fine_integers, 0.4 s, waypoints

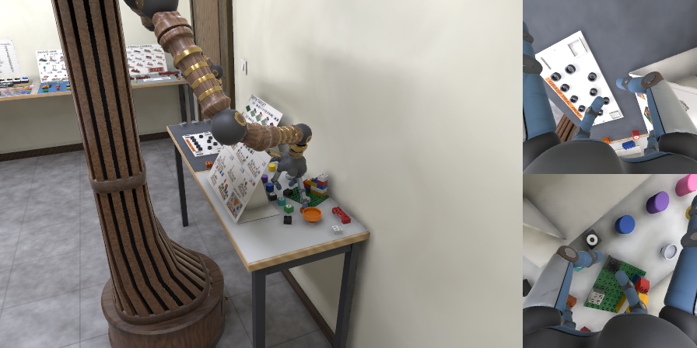R 546 -225 64, -5 33 -94, 99 16 0, 40, tips 0 -30 179, 146 0 157, 0 30 179, -147 0 157. L 483 552 119, 0 0 -100, 92 38 0, 40, tips 0 30 179, 146 0 157, 0 -30 178, -146 0 157. Base. Camera -114 -1546 864, 34 82 -45, 92 -38 0
54640,-22487,6350,-18612,-21816,-3201,3989,0,-2992,17852,14603,2,15723,-28,2957,17877,-14704,24,15651,48340,55172,11873,-17451,-26098,6,4019,0,3006,17865,14615,0,15745,-18,-2973,17833,-14627,4,15717,0,0,0

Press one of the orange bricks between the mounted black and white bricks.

54442,-22452,6311,-18583,-21741,-3240,4005,0,-2987,17855,14541,3,15797,-36,2988,17891,-14584,-100,15780,48370,55169,11862,-17449,-26094,10,4065,0,2989,17844,14539,0,15789,-18,-3006,17847,-14594,5,15775,-2,1,4
